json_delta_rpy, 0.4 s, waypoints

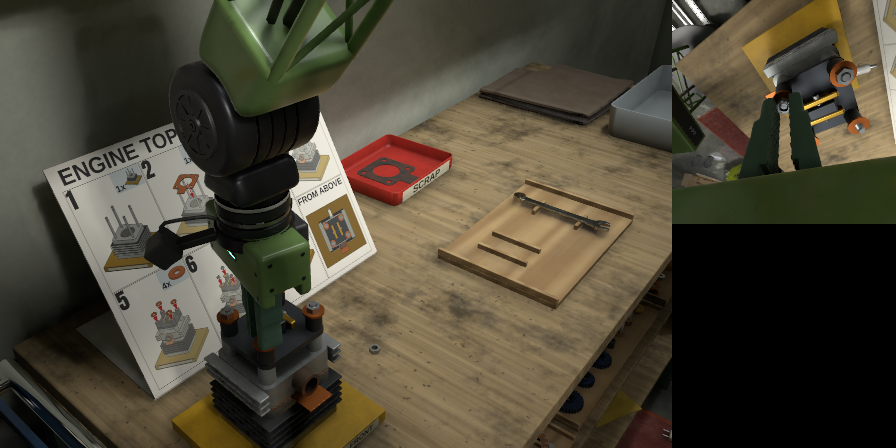R 529 137 173, 0 0 -100, 99 11 0, 12. Base. Camera 66 285 614, 76 -37 -54, -44 -90 -1

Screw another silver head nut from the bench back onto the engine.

{"arm": {"position": {"x": -0.1, "y": 0.0, "z": 0.0}, "rotation": {"roll": 0.0, "pitch": 0.0, "yaw": -37.6}, "grip": 0.00}}
